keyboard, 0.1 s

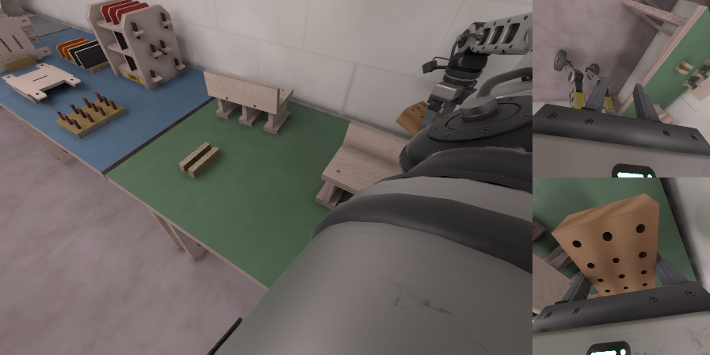R 459 390 511, -1 99 -15, 82 9 56, 90. L -490 332 8, 35 86 38, 26 -48 84, 42. Base. Head -46 50. Camera 535, 0 77 64, 100 0 0

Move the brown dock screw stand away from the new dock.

R> d12 f16 s3 q4 l1 x10
